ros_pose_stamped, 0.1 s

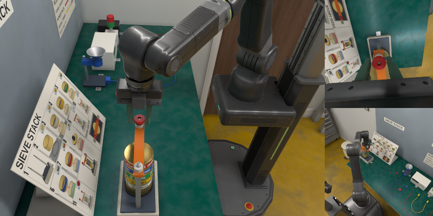R 498 369 1064, 0 0 -100, -100 1 0, 37. Base. Camera 485 902 1602, -7 -73 -68, -100 3 6
pose: {position: {x: 0.4980, y: 0.3690, z: 1.0636}, orientation: {x: -0.703, y: 0.712, z: 0.000, w: 0.003}}
gripper: {position: 0.0366}
base: {forward: 0.0000, left: 0.0000, turn_left: 0.000}

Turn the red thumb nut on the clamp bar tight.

pose: {position: {x: 0.4976, y: 0.3684, z: 1.0637}, orientation: {x: -0.854, y: 0.521, z: 0.000, w: 0.002}}
base: {forward: 0.0001, left: 0.0001, turn_left: 0.000}
